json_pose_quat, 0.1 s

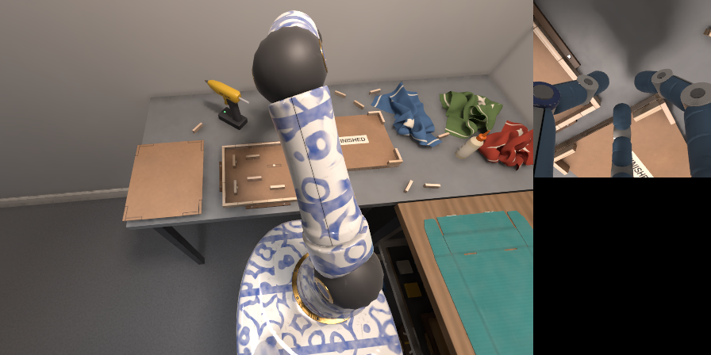R 595 16 105, 13 8 -99, 50 -86 -1, 28, tips 0 -22 147, 19 11 147, -20 11 147. Base. Head -6 60. Camera 6 145 702, 49 -5 -87, -10 -100 0
{"arm": {"position": [0.595, 0.016, 0.105], "rotation": [0.024, -0.962, -0.260, -0.073], "gripper": 0.028, "thumb": [0.000, -0.022, 0.147], "index": [0.019, 0.011, 0.147], "middle": [-0.020, 0.011, 0.147]}, "base": [0.000, 0.000, 0.000], "head": [-0.099, 1.052]}

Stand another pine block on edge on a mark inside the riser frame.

{"arm": {"position": [0.634, -0.043, 0.102], "rotation": [0.016, -0.936, -0.340, -0.084]}}
